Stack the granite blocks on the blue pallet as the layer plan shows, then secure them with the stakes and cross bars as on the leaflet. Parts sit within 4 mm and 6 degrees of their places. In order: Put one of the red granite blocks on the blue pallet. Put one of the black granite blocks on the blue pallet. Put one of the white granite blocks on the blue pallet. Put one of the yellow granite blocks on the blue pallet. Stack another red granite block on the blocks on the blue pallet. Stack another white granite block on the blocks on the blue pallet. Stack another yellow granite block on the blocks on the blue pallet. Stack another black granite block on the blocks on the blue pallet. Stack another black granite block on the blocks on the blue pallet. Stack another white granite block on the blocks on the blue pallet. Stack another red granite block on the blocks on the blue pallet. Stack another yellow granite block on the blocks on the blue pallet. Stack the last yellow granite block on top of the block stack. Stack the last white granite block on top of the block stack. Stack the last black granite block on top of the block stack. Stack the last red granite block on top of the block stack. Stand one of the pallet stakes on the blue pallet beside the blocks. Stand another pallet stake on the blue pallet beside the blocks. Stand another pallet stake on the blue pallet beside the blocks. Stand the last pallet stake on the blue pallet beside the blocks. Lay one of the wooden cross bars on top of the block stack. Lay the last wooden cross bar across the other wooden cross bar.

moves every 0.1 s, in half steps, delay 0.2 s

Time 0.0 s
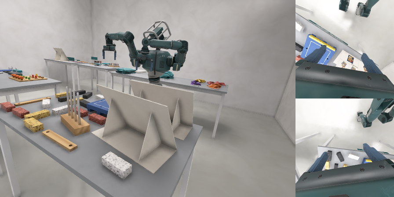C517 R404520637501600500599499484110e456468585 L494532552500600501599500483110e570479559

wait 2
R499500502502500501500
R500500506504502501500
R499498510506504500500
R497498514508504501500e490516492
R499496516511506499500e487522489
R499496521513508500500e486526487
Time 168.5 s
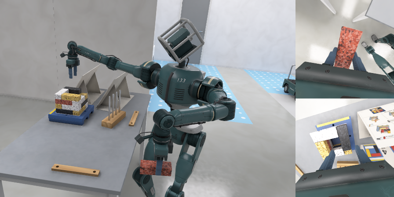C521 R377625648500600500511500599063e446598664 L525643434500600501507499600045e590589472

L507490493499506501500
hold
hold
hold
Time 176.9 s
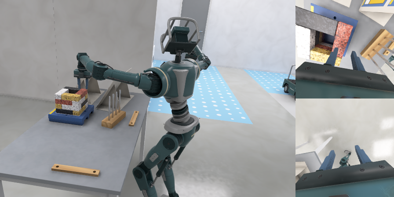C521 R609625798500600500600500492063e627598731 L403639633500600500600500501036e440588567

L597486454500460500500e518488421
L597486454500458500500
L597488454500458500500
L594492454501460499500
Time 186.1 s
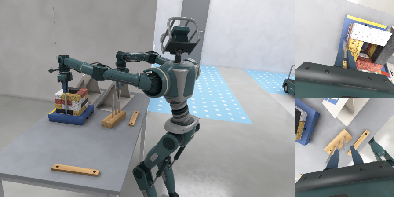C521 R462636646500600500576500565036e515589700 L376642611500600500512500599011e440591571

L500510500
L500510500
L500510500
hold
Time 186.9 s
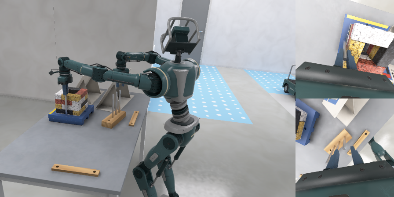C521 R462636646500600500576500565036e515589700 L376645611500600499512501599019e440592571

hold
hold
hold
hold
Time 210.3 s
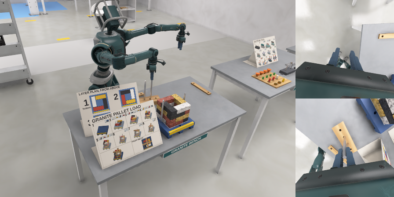C534 R519700616500600500512500401011e460645568 L590694767500600500529500404032e515649776

R552492410498466500500
R552494410498464500500
R552494410498464498500
R552496410498466498500
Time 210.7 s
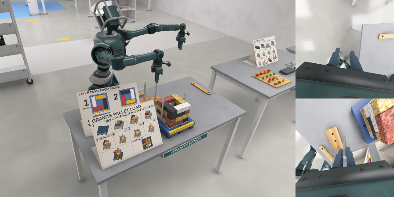C534 R530699598499600501535501406011e460647568 L590694767500600500529500404032e515649776

R547500419498474498500
R541502432498482500500
R530502454498490500500
R518500471
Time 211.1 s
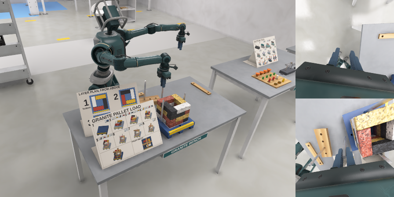C534 R539698583500600500552500414011e465649571 L590694767500600500529500404032e515649776

R508500487
hold
hold
hold
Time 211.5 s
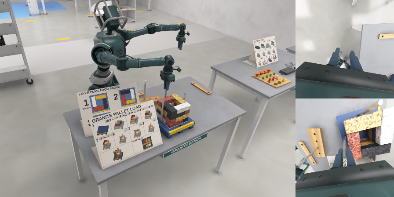C534 R542699578500600500554500416011e467649572 L590694767500600500529500404032e515649776

R500500498
R499504496502500498500
R499508494
R499510496
R500510498502500500500
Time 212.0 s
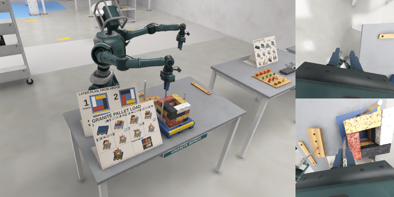C534 R542699577501600500554500416011e466649571 L590694767500600500529500404032e515649776

R500510500
R500510500
R500510500
R500512500
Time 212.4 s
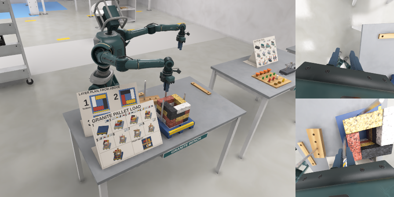C534 R542702577501600502554501416011e466650571 L590694767500600500529500404032e515649776

R500512500
R500510500
R500510500
R500512500
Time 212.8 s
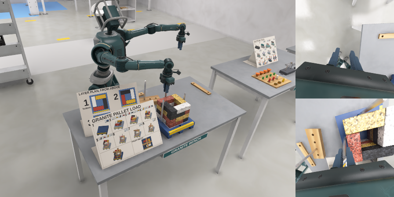C534 R542704577501600501554501416011e466651571 L590694767500600500529500404032e515649776

R500512500
R500510500
R500510500
R500510500
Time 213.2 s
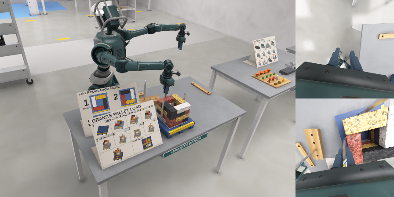C534 R542706577501600501554501416011e466652571 L590694767500600500529500404032e515649776

R500510500
R500508500
R500506500
hold
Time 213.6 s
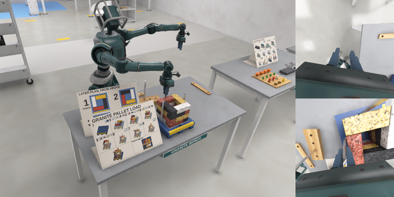C534 R542708577501600501554501416011e466653570 L590694767500600500529500404032e515649776

hold
R500500500
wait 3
R500502500500500500521
hold
hold
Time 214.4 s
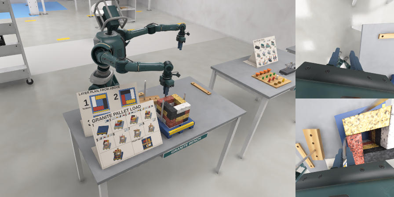C534 R542708577501600501554501416013e466653570 L590694767500600500529500404032e515649776

hold
hold
hold
hold
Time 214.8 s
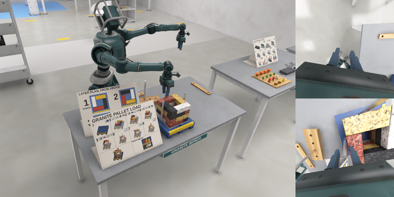C534 R542708577501600501554501416032e466653570 L590694767500600500529500404032e515649776

hold
R500494500 L490504489
R500488500 L481510476500498500530
R500472500 L464518455500496498500
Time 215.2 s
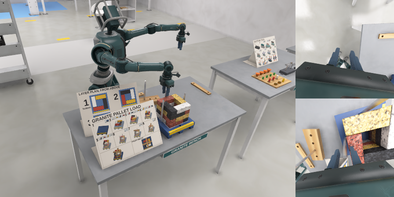C534 R542708577501600501554501416032e466653570 L589695766500600500529500404032e515649777

R500458500 L447526435500496498500
R498448502 L432534418500496500500
R497446505500500500504 L425538409500494500500
R493454509 L425538405500494500500
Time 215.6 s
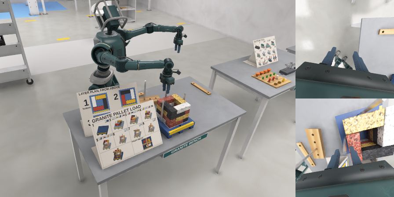C534 R542699577501600501554501416032e466650571 L577701752501600501532500405062e510651786

R486464514 L421540406498494500500
R475478526 L423540406498494500500
R466490535 L423540408498494502500e509504489
R456500548 L423538406500494502500e515502478
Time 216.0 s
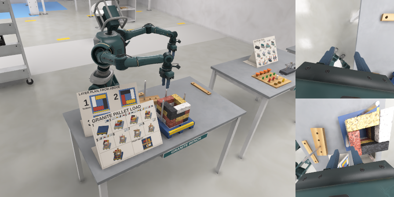C534 R538692581501600501554500416036e464647570 L561709732501600500536500407062e509653789

R449506555 L423538406500494500500e518502471
R444510562500500502500 L422540404498494500500e525506458
R442512564 L422540404
R442514564 L425540405498496500500
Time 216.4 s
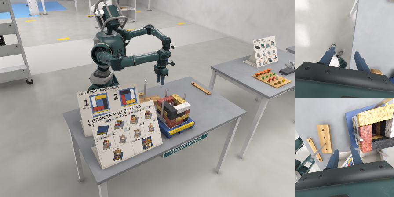C534 R529693591501600501554500416036e457647566 L546716715501600501540500408062e513654783

R444516562 L425538405500494500500
R444516562 L423538408500494500500
R446516560500500502500 L423538408498494500500
R449514555e490492497 L423538406498494500500
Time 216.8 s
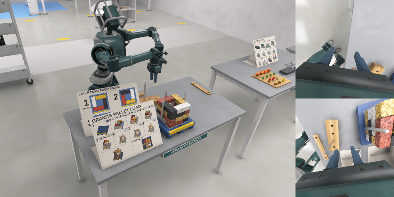C534 R515696605501600500554500416036e452648564 L528725693501600501544500410062e519656769

R456512548e494492499 L422538404498494502500e517516403
R465508539 L423538406498494500500
R472508532 L423540408500494500500
R481506523 L423540406500494500500
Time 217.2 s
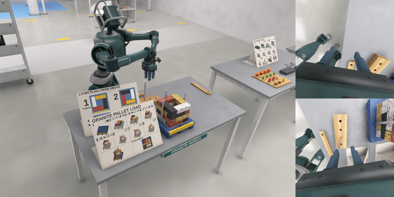C534 R506699614500600500554500416036e451648563 L512733674501600500548500412062e523660749

R487504512 L423538406498494500500
R495500505 L425536407498494500500
L427538411498494500500
L433534420
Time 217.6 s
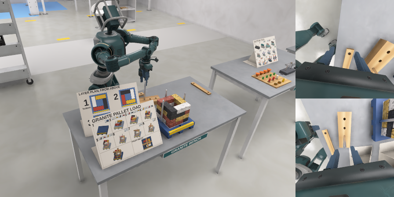C534 R504699617500600500554500416036e451648563 L498740657501600500551500414062e521667726

L445528435498496500500
L464518456
L478512473
L490504487500500500500
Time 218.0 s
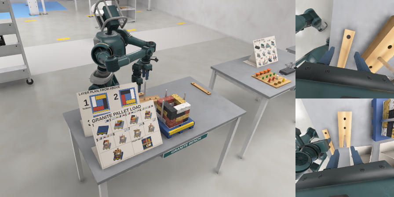C534 R504699617500600500554500416036e451648563 L485746642500600500554500416062e514672711

hold
hold
hold
R500508500
